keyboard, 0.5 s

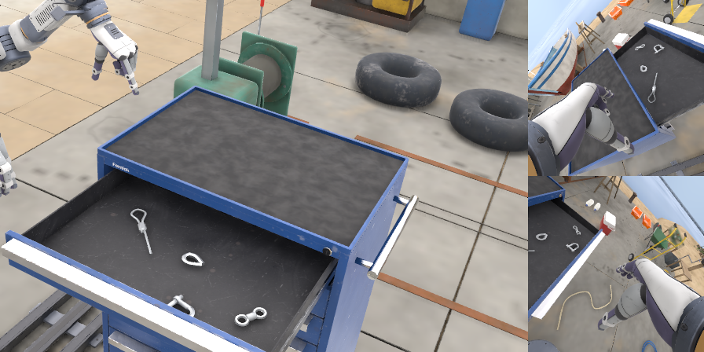R -399 637 896, 0 100 0, 89 0 -46, 96, tips 15 -12 123, 21 106 124, 4 106 125, -13 107 122, -28 104 102. L -272 688 1377, 0 100 0, -89 0 46, 72, tips 15 12 123, 15 -105 124, 6 -43 74, -10 -40 66, -21 -38 62. Base. Camera 1835, 6 55 83, 99 -12 0

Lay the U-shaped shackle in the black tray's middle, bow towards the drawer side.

L> x1 little -1 -1 -2 B 0 51 -7.5
